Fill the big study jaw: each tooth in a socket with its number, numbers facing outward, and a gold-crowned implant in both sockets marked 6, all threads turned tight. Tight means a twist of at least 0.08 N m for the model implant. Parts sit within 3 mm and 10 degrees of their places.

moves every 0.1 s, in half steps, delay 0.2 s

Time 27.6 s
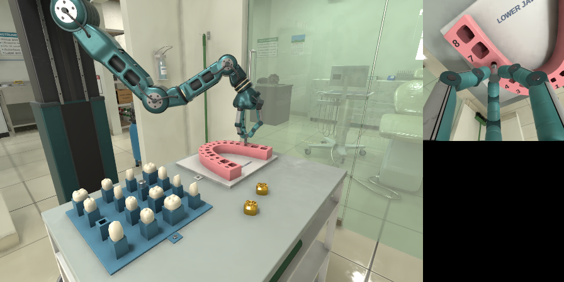C519 R530556441500600500403500525014t500486652i514508652m487508652e452524444

R500510497
R500512500
R500512500
R500510500
R500510500
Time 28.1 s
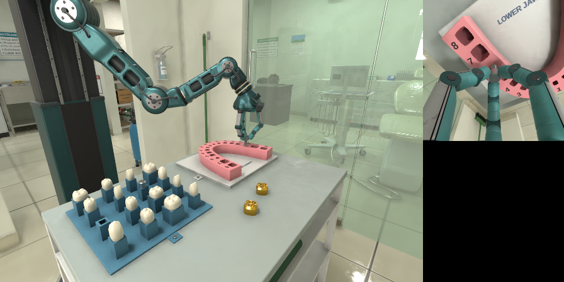C519 R530559441499600500403499525014t500486652i514508652m487508652e452525444

R500512500
R500512500
R500506500499500498500
Rt500509496i488492493m512494494
Rt500510495i486491492m513493493
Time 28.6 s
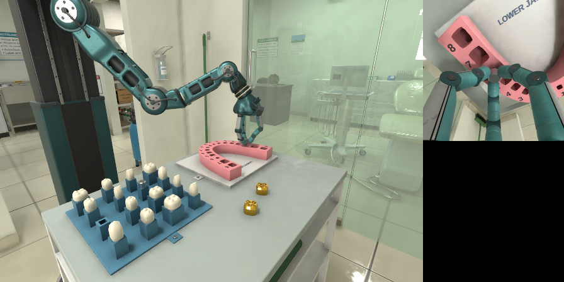C519 R530562441500600500403500525014t500486652i514508652m487508652e451525444

R499502498i487492492m513494493
Ri486491492m514493492
R500502497500512500500t500512494i485490491m515492491
R502502499500530500500t500511494m515492491
R502502499501564502500m515492492
R502502499501596502500t500511495i485491492m515493492
